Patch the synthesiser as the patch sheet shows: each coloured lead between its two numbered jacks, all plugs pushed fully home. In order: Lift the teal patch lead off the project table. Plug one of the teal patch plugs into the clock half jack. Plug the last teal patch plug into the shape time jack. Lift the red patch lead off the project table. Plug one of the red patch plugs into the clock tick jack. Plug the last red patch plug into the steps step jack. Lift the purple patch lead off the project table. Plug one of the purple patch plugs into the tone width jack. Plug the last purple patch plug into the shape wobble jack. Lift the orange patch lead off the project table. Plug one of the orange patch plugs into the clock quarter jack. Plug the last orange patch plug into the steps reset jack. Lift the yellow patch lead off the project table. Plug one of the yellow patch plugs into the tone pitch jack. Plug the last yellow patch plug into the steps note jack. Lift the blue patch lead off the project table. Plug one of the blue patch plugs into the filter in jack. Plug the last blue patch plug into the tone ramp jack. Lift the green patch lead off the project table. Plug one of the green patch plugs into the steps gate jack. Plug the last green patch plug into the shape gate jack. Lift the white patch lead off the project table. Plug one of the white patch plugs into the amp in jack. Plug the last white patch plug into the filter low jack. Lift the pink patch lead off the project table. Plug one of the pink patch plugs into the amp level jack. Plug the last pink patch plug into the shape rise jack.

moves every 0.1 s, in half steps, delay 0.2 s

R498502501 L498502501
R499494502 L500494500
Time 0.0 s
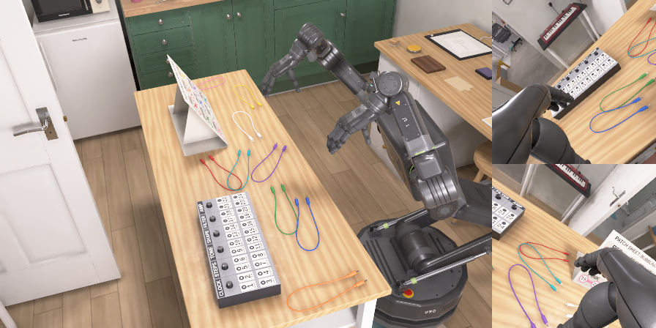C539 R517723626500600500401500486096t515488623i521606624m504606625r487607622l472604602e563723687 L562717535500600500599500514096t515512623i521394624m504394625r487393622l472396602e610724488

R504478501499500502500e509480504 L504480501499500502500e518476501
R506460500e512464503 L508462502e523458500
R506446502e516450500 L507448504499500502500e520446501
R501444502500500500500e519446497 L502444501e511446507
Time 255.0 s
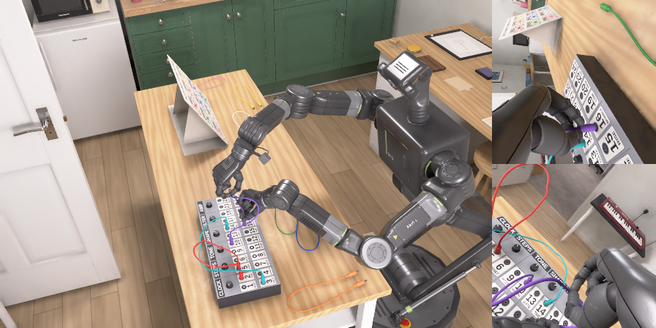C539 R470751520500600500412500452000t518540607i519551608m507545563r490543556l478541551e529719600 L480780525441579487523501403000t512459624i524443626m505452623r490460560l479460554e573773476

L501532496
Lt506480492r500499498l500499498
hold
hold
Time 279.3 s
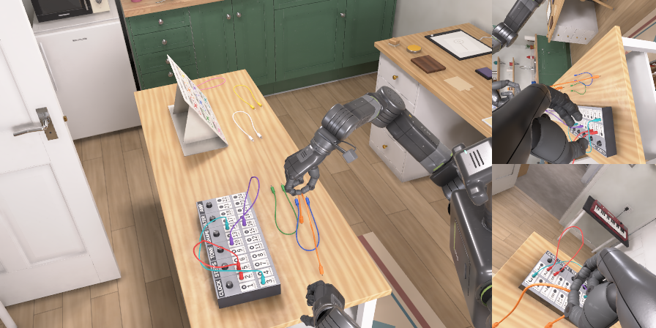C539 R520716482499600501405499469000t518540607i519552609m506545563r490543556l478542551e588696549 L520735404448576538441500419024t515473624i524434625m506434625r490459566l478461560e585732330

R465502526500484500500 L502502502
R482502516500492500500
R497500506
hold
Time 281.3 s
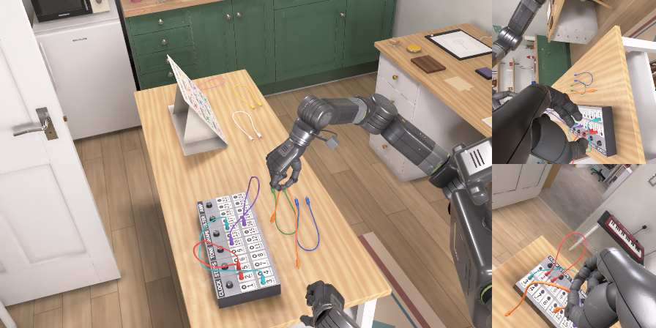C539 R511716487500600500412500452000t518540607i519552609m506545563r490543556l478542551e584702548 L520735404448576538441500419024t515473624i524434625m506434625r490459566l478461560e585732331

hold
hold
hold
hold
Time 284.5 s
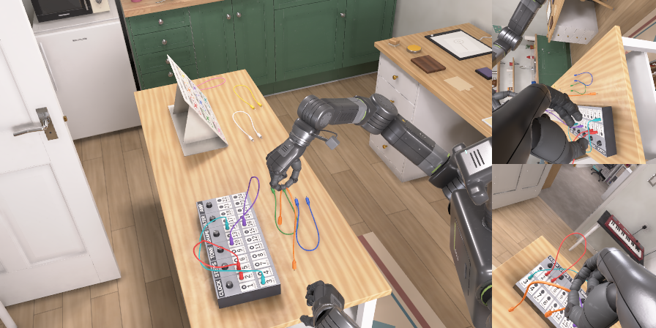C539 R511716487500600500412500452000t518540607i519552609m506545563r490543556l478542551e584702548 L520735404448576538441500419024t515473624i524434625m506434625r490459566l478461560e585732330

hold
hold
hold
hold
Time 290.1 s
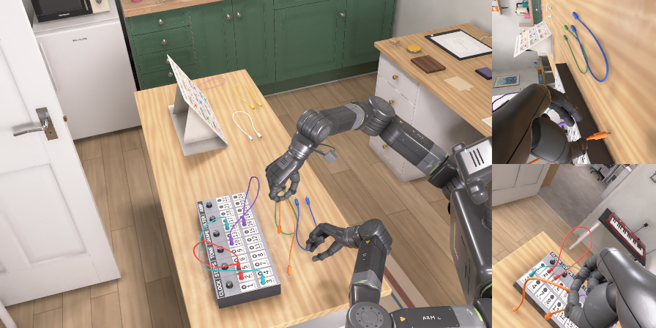C539 R510726487500600500412499453000t518540607i519552609m506545563r490543556l478542551e584706552 L531779484428567482523499403024t515473624i524434625m506434625r490459566l478461560e551739393

hold
hold
hold
hold
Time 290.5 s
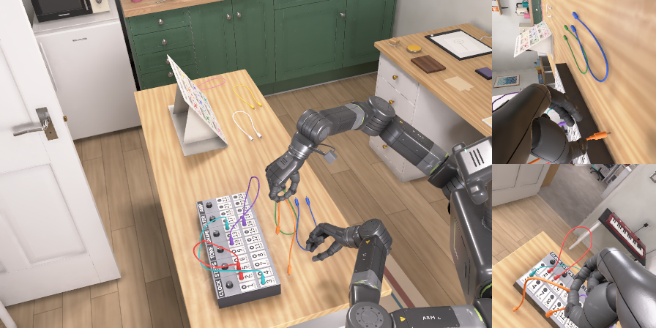C539 R510726488500600500412499453000t518540607i519552609m506545563r490543556l478542551e584706552 L531779484428567482523499403024t515473624i524434625m506434625r490459566l478461560e551739393

hold
hold
hold
hold
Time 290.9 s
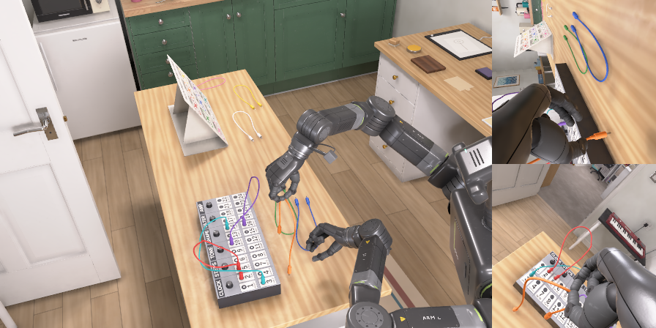C539 R510726488500600500412499453000t518540607i519552609m506545563r490543556l478542551e584706552 L531779484428567482523499403024t515473624i524434625m506434625r490459566l478461560e551739393

hold
hold
hold
hold
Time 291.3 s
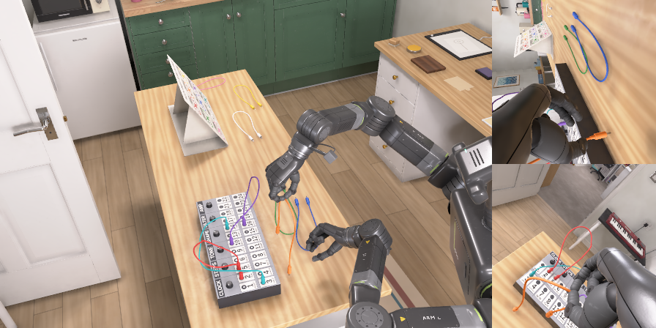C539 R510726488500600500412499453000t518540607i519552609m506545563r490543556l478542551e584706552 L531779484428567482523499403024t515473624i524434625m506434625r490459566l478461560e551739393

hold
hold
hold
hold
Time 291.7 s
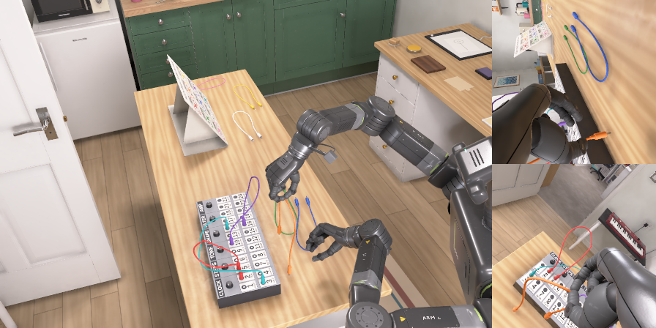C539 R510726488500600500412499453000t518540607i519552609m506545563r490543556l478542551e584706552 L531779484428567482523499403024t515473624i524434625m506434625r490459566l478461560e551739393

hold
hold
hold
hold
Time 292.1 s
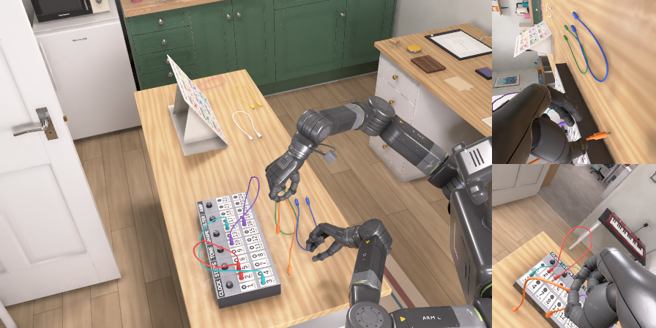C539 R510726488500600500412499453000t518540607i519552609m506545563r490543556l478542551e584706552 L531779484428567482523499403024t515473624i524434625m506434625r490459566l478461560e551739393

hold
L500502498
L488512497500500502500
L473522497500500504500
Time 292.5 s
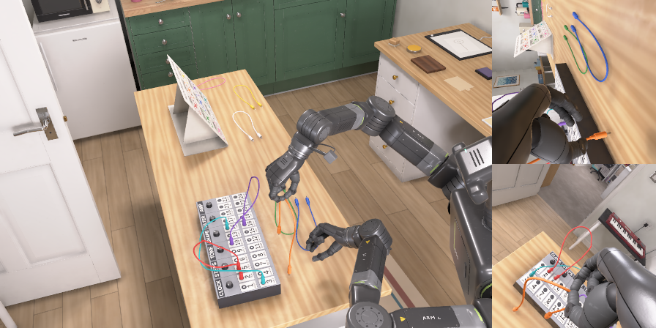C539 R510726488500600500412499453000t518540607i519552609m506545563r490543556l478542551e584706552 L531779484428567482523499403024t515473624i524434625m506434625r490459566l478461560e551739393

L459534497499500506500
L451540498499500508500
L451540498499500506500
L459536495498500504500
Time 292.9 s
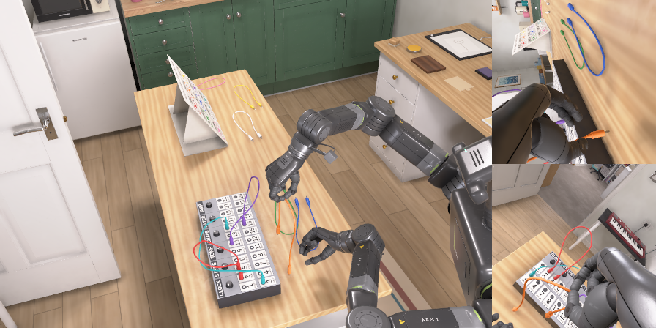C539 R510726487500600500412499453000t518540607i519552609m506545563r490543556l478542551e584706552 L525784483426565482523499403024t515473624i524434625m506434625r490459566l478461560e551742392

L467528494e499508494
L475522493500500502500e499504494
L483514494
L489512495
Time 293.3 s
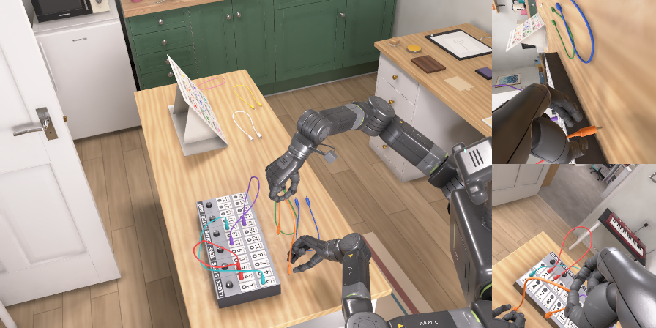C539 R510726487500600500412500453000t518540607i519552609m506545563r490543556l478542551e583706552 L516791482424563481523499403024t515473624i524434625m506434625r490459566l478461560e551746391

hold
hold
hold
hold
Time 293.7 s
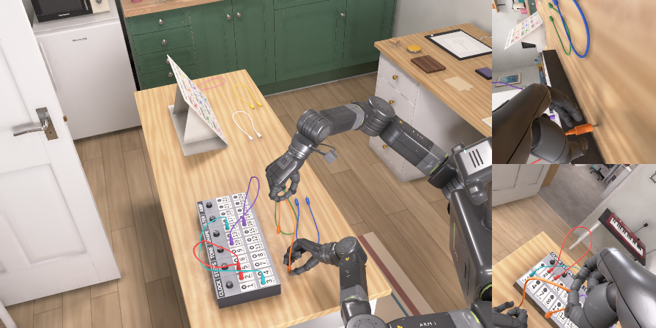C539 R510726487500600500412499453000t518540607i519552609m506545563r490543556l478542551e583706552 L514793482424562481523499403024t515473624i524434625m506434625r490459566l478461560e551747390

hold
Lt500497500i500503500m500504500
Lt500496500i500505500m500505500
Lt500496500m500506500
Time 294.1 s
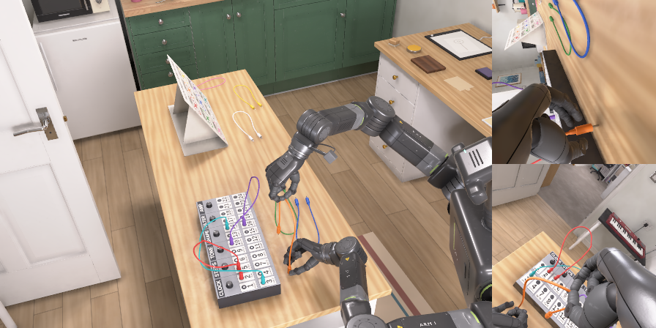C539 R510726487500600500412499453000t518540607i519552609m506545563r490543556l478542551e583706551 L514793482424562481523499403024t515473624i524434625m506434626r490459566l478461560e551747390

Lt500496500i500505500m500506500
Lt500496500i500505500m500506500
Lt499496500i500505500m500506500
Lt499496500i500505500m500506500
